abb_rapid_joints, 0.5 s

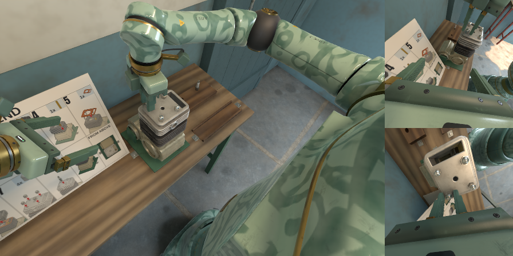R joints 88 12 -80 88 -139 121 134, 472 -7 1011, 0 1 -100, -98 18 1, 23. L joints 45 53 -35 103 -99 80 -71, 489 185 1023, 15 -80 -58, -98 -19 1, 110. Torso joints 344. Base. Camera 177 209 1457, 30 -47 -83, -69 -71 15
T_ROB_R: MoveAbsJ [88.4,11.7,-79.9,87.8,-139.5,120.8,133.9], vmax, fine, tool0;
T_ROB_R: g_MoveTo 22.9;
T_ROB_L: MoveAbsJ [45.4,52.7,-34.7,103.3,-99.1,79.9,-71.2], vmax, fine, tool0;
T_ROB_L: g_MoveTo 109.9;
Set_torso [343.9];
Set_base [0.0,0.0,0.0];

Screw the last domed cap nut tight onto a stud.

T_ROB_R: MoveAbsJ [95.5,12.3,-89.5,87.8,-126.1,109.7,72.9], vmax, fine, tool0;
T_ROB_R: g_MoveTo 23.3;
T_ROB_L: g_MoveTo 110.0;
Set_base [0.0,0.1,0.0];
